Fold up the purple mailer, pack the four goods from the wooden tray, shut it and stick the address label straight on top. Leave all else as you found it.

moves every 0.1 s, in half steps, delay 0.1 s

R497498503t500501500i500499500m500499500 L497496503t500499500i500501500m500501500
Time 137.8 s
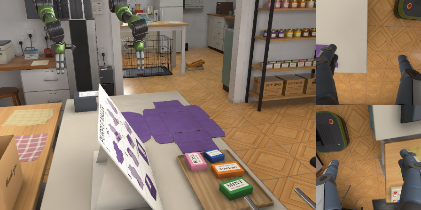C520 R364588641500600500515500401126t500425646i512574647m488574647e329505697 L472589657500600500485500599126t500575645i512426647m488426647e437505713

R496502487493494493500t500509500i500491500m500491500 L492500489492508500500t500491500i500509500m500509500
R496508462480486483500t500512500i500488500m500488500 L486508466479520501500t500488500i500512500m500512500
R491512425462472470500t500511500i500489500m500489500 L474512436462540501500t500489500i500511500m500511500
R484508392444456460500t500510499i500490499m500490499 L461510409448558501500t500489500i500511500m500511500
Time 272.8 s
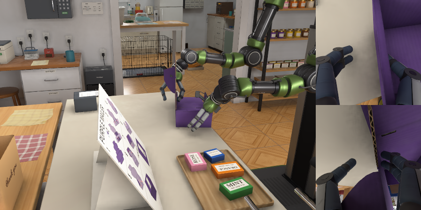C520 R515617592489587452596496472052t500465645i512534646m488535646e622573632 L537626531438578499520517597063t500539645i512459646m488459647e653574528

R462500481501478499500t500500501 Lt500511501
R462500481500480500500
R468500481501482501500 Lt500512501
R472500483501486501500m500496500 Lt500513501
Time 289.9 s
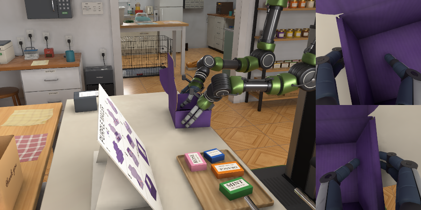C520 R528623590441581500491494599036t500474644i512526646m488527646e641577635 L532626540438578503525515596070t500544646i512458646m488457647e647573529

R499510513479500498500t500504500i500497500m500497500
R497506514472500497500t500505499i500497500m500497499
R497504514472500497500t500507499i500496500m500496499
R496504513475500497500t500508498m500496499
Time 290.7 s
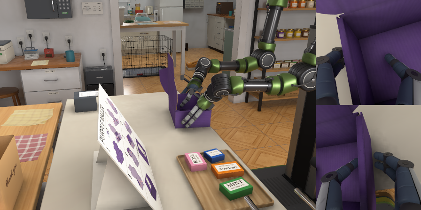C520 R528625592443580482491515598028t500475645i512519645m488520645e642577637 L532626540438578503525515596071t500545646i512458646m488457647e647573529

Rt500513496i500497499 Lt500499500
R497500506500500500500t500514496m500497499
Ri500498499m500497499
Rt500515495i500498499m500497499
Rt500515495i500498499 Lt500498501
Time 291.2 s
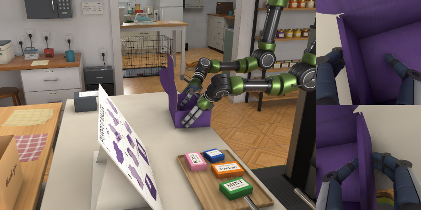C520 R528625592443580482491516598023t500476645i512515644m488516644e642577637 L532626540438578503525515596071t500545645i512458646m488457647e647573529

Rt500516495i500497499m500497499
Rt500517494m500496499 Lt500498502
Rt500518494i500497499
Ri500497499m500495498
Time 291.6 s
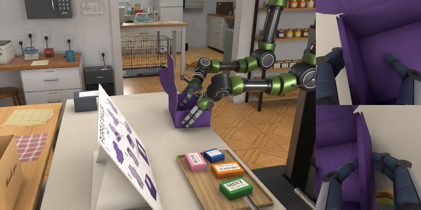C520 R528625592443580482491516598021t500476644i512514643m488516644e642577637 L532626540438578503525515596071t500545645i512458646m488457647e647573529

Rt500519493i500496499
Rt500519493i500495499m500494498 Lt500498501
Rt500520492i500495498
R497500508497502500500t500521492i500494498m500493498 Lt500497501
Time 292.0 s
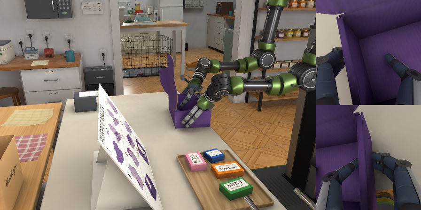C520 R528625592443580482491516598021t500477644i512514644m488515644e642577637 L532626540438578504525515596070t500545646i512458646m488457647e647573529

R497498508494502500500t500522491m500492497
R499496510490502499500i500494497
R499494510486500500500t500523490i500493497m500491496
R497492508483500500500t500524490i500490496m500488495
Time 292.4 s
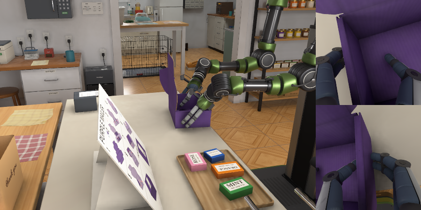C520 R528625592443580479491519598016t500480643i512512643m488514644e642577637 L532626540438578504525515596070t500544646i512458646m488457647e647573529

R497490508483500500500t500522490i500489496m500487495
R499488507484500498500t500520491i500489496m500486495
Rt500517493i500489497m500485495
Ri500489496
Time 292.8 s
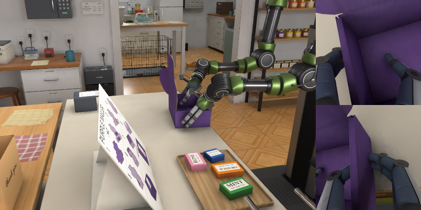C520 R528625593444578472491528596005t500488642i512508642m488512643e642577638 L532626540438579504525515596069t500544646i512458646m488457647e647573529

Rt500519492m500484494
Rt500520491i500488495m500483493
Rt500521490m500482492
R499492501503502503500
R499498496524500504500i500487494 Lt500499501
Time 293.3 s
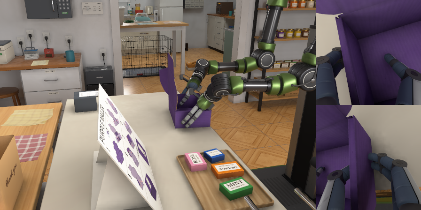C520 R528624593444578471491529595005t500488643i512507643m488511644e642577638 L532626540438579504525515596069t500544646i512458646m488457647e647573529

R500502492549500505500
R500508489565500506500
R500512489565500506500t500518491i500488494m500485493
R499512493547500505500t500513495i500489496m500488495
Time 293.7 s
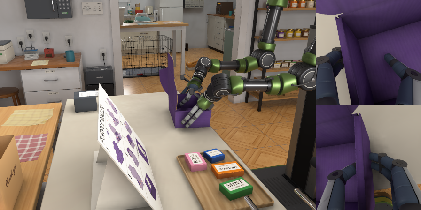C520 R528625593442581488491508599003t500489643i512509644m488510644e642577637 L532626540438578503525515596069t500543646i512458646m488457647e647573529

Rt500515494i500485494m500486494
Rt500516492i500482491m500484492
Rt500517491i500480490
Rm500484491
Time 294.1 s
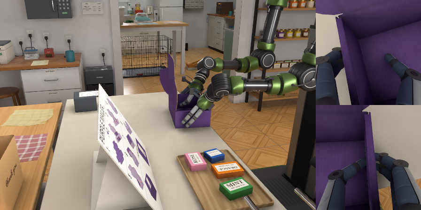C520 R528625592440580504491488599003t500490642i512511644m488510644e641577635 L532626540438578503525516596069t500544646i512458646m488457647e647573529

Rt500517492 Lt500500501
L501516496t500499500i500501500m500501500
L497500497493496499500t500491499i500507500m500507500
L497490497496492499500t500483498i500513499m500513499
L501486493501484499500t500473494i500520497m500520497
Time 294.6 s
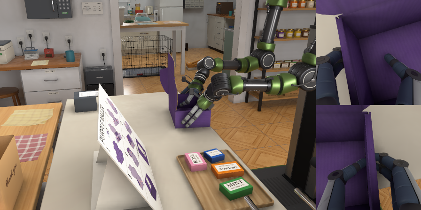C520 R528625592440580505491488599003t500490642i512511644m488510644e641577635 L532626540439579502524516596064t500541645i512460646m488460647e647573529

L509484492507478499500t500473492i500522495m500521495
R503506500 L517486492513474499500t500482494i500519496m500515497
Rt500516493m500483491 L520488492516472499500t500487497i500520496m500514497
R504502499 L520492492516472499500t500490498i500520496m500513498
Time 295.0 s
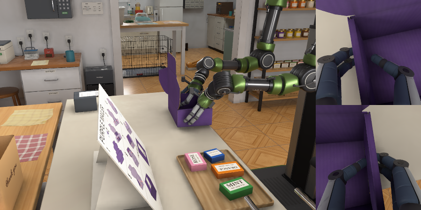C520 R527625592440580505491487599003t500491642i512511644m488511644e641577635 L533624538439580498512512599018t500513638i512475644m488480643e650574529

Rt500515494i500479489m500482491 L518492490516472499500t500497501i500513497m500507499
R503500497 L517492492516474499500t500496499i500513496m500507498
L516494493513480499500t500495498m500507498
L511494494508486500500t500487495i500516495m500514496
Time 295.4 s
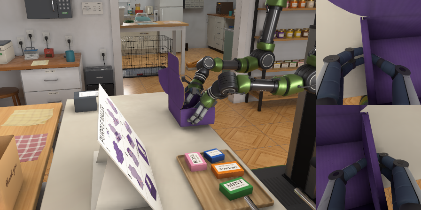C520 R527625592440580505491488599003t500491642i512511644m488511644e641577635 L535623536441581496497503600007t500509639i512484644m488487643e654575529

L507496496506490500500t500491497i500511498m500509498
Lt500493498i500508499m500506499
R499502496t500512495i500481490m500483491 L501496493t500491497i500508498m500507498
R492500486500498500500t500515494i500479489m500481490 L499498484500498500500t500488495i500510497m500510497
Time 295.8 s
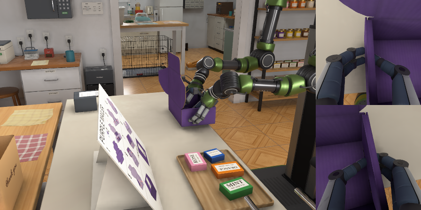C520 R528625592440580504491488599003t500490642i512511644m488511645e641577635 L536622536441581495491500600006t500510640i512486645m488488644e656575530

R483500469500496500500t500512495i500481490m500483491 L496498470500494500500i500509497m500509497
R473500453500492500500t500513494i500480489m500482490 L489498455500492500500t500486493i500511496m500511496
R465500439500490500500t500515494i500479489m500481490 L488498442500488500500t500484492i500513495m500513495
R459498428500488500500 L485498433500488500500t500483491i500514494m500514494
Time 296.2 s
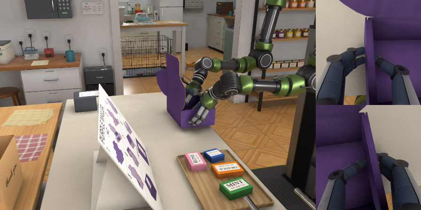C520 R524625587440580502488488599003t500490642i512510644m488511644e638576634 L535622531441581493488500599005t500509641i512486645m488488644e656575529

R457498425500486500500 L485498431500486500500t500481490i500516494m500515493
R459498428500486500500 L485496433500488500500
R465496439501488501500t500512495i500481490m500483491 L488496445500490500500m500516493
R475496455t500510497i500483491m500485492 L493496459500492500500t500484492i500514495m500514495
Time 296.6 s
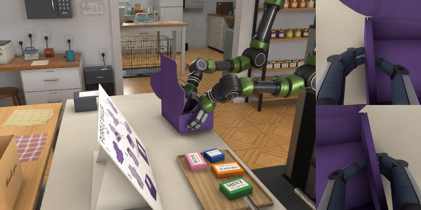C520 R517625575440580498481488597003t500490643i512510644m488510644e628574629 L532622520442581489481500598004t500508641i512486645m488488644e653574527

R486498472500496500500t500512495i500481490m500483491 L496496473t500481489i500516493m500516493
R494502486500498500500t500507498i500485492m500487493 L499500487
R499504496 L501502496i500517493
Lm500517493
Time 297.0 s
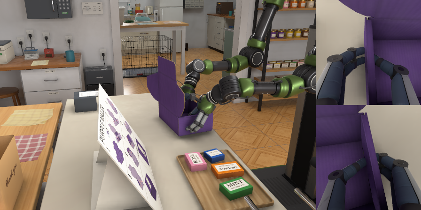C520 R515625570440580496478488597004t500489643i512510644m488510644e622572625 L531622515443581487478500598004t500508641i512486645m488488645e651574525

Rt500509497i500484492m500486493
Rt500512496i500482491m500484492
Rt500515494i500480489m500483491
Rt500516493m500482490
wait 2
L503496503
hold
L503496503
hold
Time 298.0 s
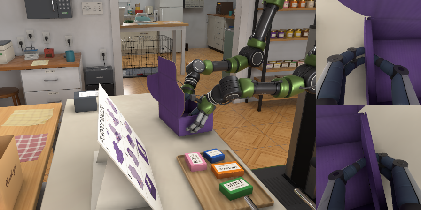C520 R515625570440580496478488597003t500489643i512510644m488510644e622572625 L531622515443581487478500598004t500508641i512486646m488488645e651574525

Lt500480488i500516494
Rt500515494i500479488
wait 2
R501500501 L494498500
R501498501 L483500497
L472502497
L466504494
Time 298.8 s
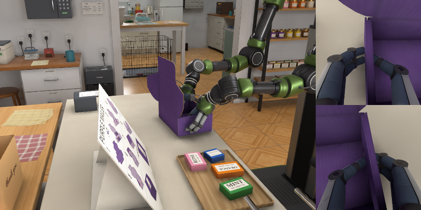C520 R515625570440580496478488597004t500489643i512510644m488510644e622572625 L530622515443581487478500598004t500508641i512486646m488488645e650574525

R503500500 L470506496
L477506497
R503502500 L486506500
Rt500512495i500482490m500486492 L493506501t500485491i500513495m500515493
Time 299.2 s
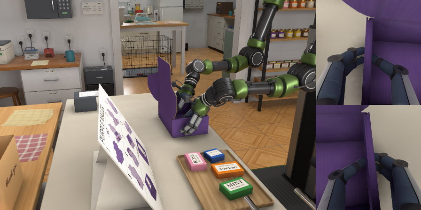C520 R515625570440580496478488597004t500489644i512510644m488509644e622572625 L525624514443581487478500598004t500507640i512486646m488487646e645572524

Rt500505499i500493497m500495498 L499506501t500494498i500505499m500506498
Rt500499500i500501500m500501500 Lt500501500i500499500m500499500
Rt500498500i500502500m500502500 Lt500502500i500498500m500499500
Rt500497500i500503500m500503500 Lt500504500i500497499m500498500
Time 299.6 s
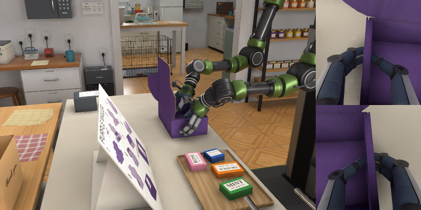C520 R515625570440580496478488597006t500487644i512512644m488510644e622572625 L524624514443581487478500598007t500508641i512485647m488485646e644571524

Rt500496500i500503500m500504500 Lt500504501i500497500m500497500
Rt500487500i500512501m500513501 Lt500514503i500490500m500489500
Rt500487501i500512502m500513502 Lt500514504
R503498500t500490501 Lt500513503
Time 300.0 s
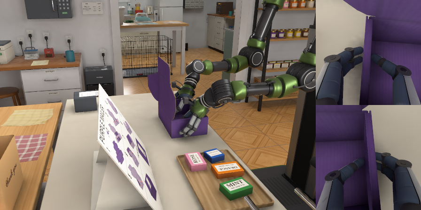C520 R515625570440580497478488597021t500480644i512518645m488518645e622572625 L524625514443581488478500598021t500516642i512479646m488479646e644571524

Ri500505501m500506501 Lt500507502
Ri500503501m500503501 Lt500504501
hold
hold
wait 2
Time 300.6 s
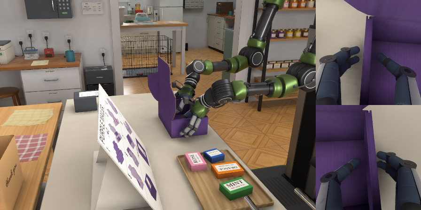C520 R515625570440580497478488597036t500473645i512526647m488526647e622572625 L524625514443581488478500598037t500527645i512474646m488473646e644571524

R503496503
hold
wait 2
R504484501t500497501i500503500m500503500 L504484501t500503500i500497500m500498500
R508466503 L508466503
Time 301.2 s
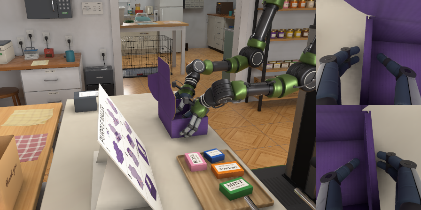C520 R515625570440580497478488597036t500473645i512526647m488526647e623572625 L524625514443581488478500598037t500527645i512474646m488473646e644571524

R516434504 L523436506
R521404507t500499500 L537412509
R525386511500498500500 L545394509
R532386524500496503500 L551392503500498500500t500503500i500498500m500497500
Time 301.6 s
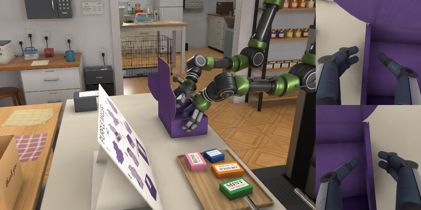C520 R517616570440580496478488597042t500470646i512529647m488529647e624573626 L527617515443581488478500598042t500530645i512471646m488471646e647573524

R548410560503488509500 L561416474499492501500
R562436597504480516500t500499500i500501500m500501500 L572444442493488504500t500503500i500497500m500496500
R574458626504474521500 L575470423473498510500
R580466640504470524500 L573484420450516512500t500503500i500497500m500497500
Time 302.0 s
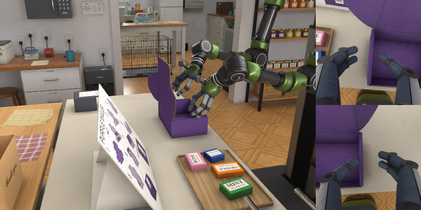C520 R523601578437578494473486595042t500470646i512529647m488529647e631575631 L536602511442580485475501597046t500532645i512469646m488469646e654575525

R583470646504468524500 L564492425426536514500
R583472646504468524500t500499500 L557498430412550511500t500503500i500497500m500498500
R581472645504468524500 L554500432405558506500
R577474638504470524500 L554500432402564501500t500503500i500497500m500497500
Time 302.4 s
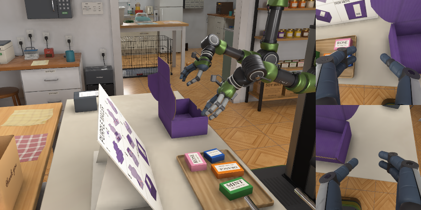C520 R536595601430569483459480589044t500469646i512530647m488530647e650578639 L547600498433567469489533594052t500535645i512467646m488466646e665577527

R557480598503480517500 L556498431402566492500
L556498428405568487500t500503500i500497500m500497500
R513496518501496504500 L556498428408570478500
L556496425411572473500t500503500i500497500m500497500
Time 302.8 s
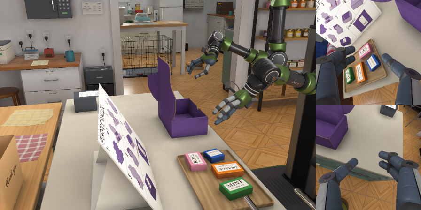C520 R546591619426562475450474582044t500468646i512530647m488530647e661577638 L555599486420549464519577561057t500538645i512464646m488464646e673578530

L556496425414574464500
L557494424418574457500t500503500i500497500m500497500
L557492424424574449500
L556492423428574442500t500503500i500497500m500497500
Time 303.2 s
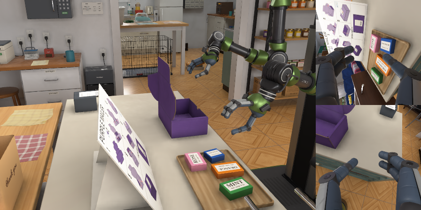C520 R546591619425561474450473582044t500468646i512530647m488530647e661577638 L564599474416548476549587504062t500540645i512461646m488461646e674578530

L554492421435574435500
R501500501 L553490423442574430500t500503500i500497500m500497500
L551492424452574423500
L549494427461574418500t500502500i500497500m500497500
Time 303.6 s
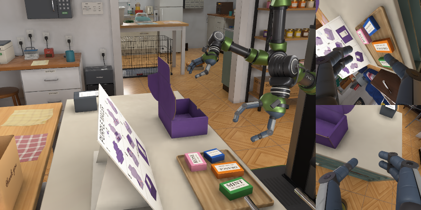C520 R546591619425561474450473582044t500468646i512530647m488530647e661577638 L573598462428568488564558450068t500543645i512459646m488459646e668577525

L544500428474572411500
R501498501 L541508431484566407500t500503500i500497500m500497500
L544516428493554411500
L544522428499540422500
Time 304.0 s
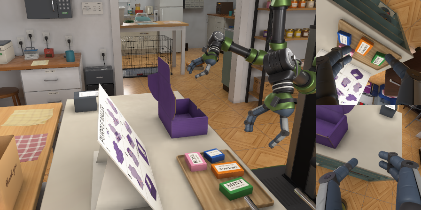C520 R546591619425561474450473582044t500468646i512530647m488530647e661577638 L581599450465594496554517418072t500545645i512456646m488456646e656574516

L534516446500524446500
L521508470502512470500
hold
hold
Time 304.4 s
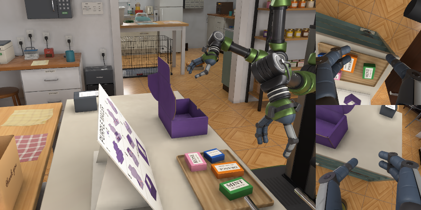C520 R546591619425561474450473582044t500468646i512530647m488530647e661577638 L588603440499600500541500409075t500547645i512455646m488455646e647570508

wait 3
L501498501
R500500503
hold
hold
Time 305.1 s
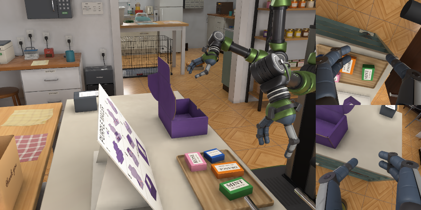C520 R546591619425561474450473582044t500468646i512530647m488530647e661577638 L588603440501600500541500409075t500547645i512455646m488455646e646569508

R501500501
hold
hold
B503501500
B513504500
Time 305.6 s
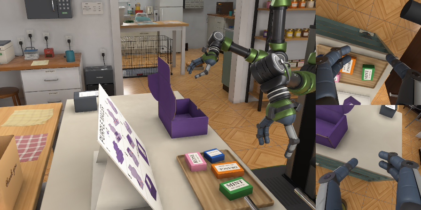C520 R546592619425561474450473582044t500468646i512530647m488530647e661577638 L588603440501600500541500409075t500547645i512455646m488455646e646569508

B526507500
B538510500
B546513499
B549514499
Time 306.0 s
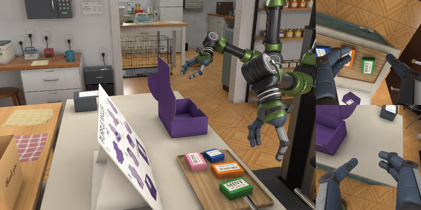C520 R535591613425561474450473582044t500468646i512530647m488530647e652577633 L577602434500600500541500409075t500547645i512455646m488455646e637569503

B547514500
B541512500
B531509499
B518505500
